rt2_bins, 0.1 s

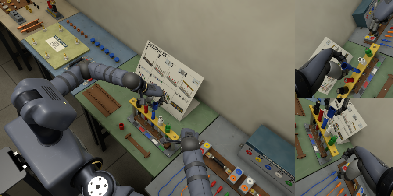R 480 -241 1002, 0 0 -100, 82 57 0, 50, tips 15 14 124, 24 79 125, 7 79 125, -10 40 66, -21 39 59. L 515 -21 1059, 0 0 -100, -91 43 0, 21, tips 15 -30 124, 24 -66 125, 6 -65 125, -10 -43 56, -22 -41 51. Base. Camera 11 -491 2027, 42 43 -80, 72 -69 0

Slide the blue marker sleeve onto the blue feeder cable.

0 128 128 128 128 128 128 123 128 128 128 128 128 128 128 128 128 128 128 128 128 128 128 125 128 128 127 129 128 241 128 128 128 128 128 128 128 128 128 128 128 128 128 128 128 128 128 128
